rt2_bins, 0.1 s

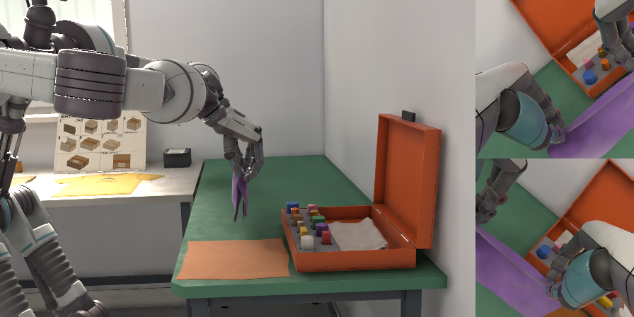R 578 209 169, 1 -1 -100, 82 58 0, 0, tips 23 52 152, 30 72 153, 5 64 154. L 513 366 172, 0 0 -100, -96 -26 0, 0, tips 21 -45 155, 29 -63 155, 6 -60 154. Camera 1138 -1027 461, -42 89 -18, 91 42 -4

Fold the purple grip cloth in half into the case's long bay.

0 134 125 133 130 126 128 255 128 128 128 128 128 128 128 128 128 134 125 133 129 127 128 255 128 128 128 128 128 128 128 128 128
